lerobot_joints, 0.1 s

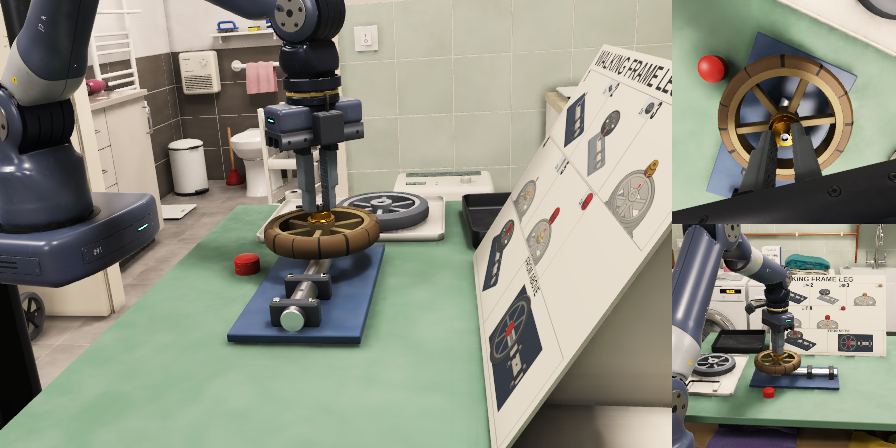R joints 10 44 69 0 68 -149, 579 -90 951, -2 1 -100, 66 75 -1, 17. Torso joints 497. Base. Camera 869 -825 1170, -33 89 -30, 94 32 -7
{"j1.pos": 9.9, "j2.pos": 44.4, "j3.pos": 68.6, "j4.pos": 0.2, "j5.pos": 68.3, "j6.pos": -149.0, "grip.pos": 15, "t1.pos": 497.4, "forward.pos": 0.0, "left.pos": 0.0, "turn_left.pos": 0.0}

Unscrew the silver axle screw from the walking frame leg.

{"j1.pos": 9.8, "j2.pos": 44.1, "j3.pos": 69.0, "j4.pos": 0.1, "j5.pos": 67.8, "j6.pos": -122.9, "grip.pos": 22, "t1.pos": 497.4, "forward.pos": 0.0, "left.pos": 0.0, "turn_left.pos": 0.0}
